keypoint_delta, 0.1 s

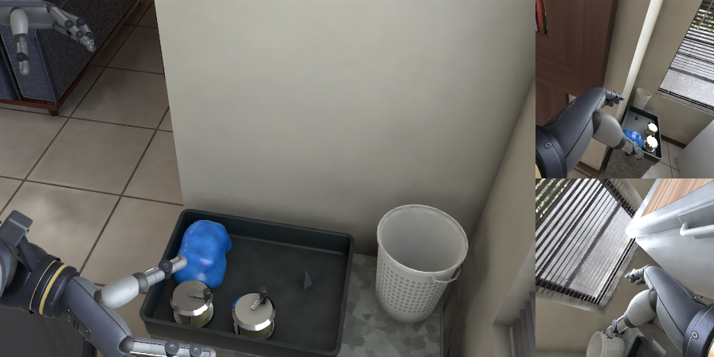R -86 568 371, 91 18 36, 32 22 -92, 96, tips 15 -12 123, 21 106 124, 4 106 125, -13 107 122, -28 104 102. L -367 563 882, 46 55 -70, -88 20 -42, 96, tips 15 12 123, 21 -106 124, 4 -106 125, -13 -107 122, -28 -104 102. Camera 1408, 0 70 71, 100 0 0

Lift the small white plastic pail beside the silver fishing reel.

R540524519529436461498492474t500500500
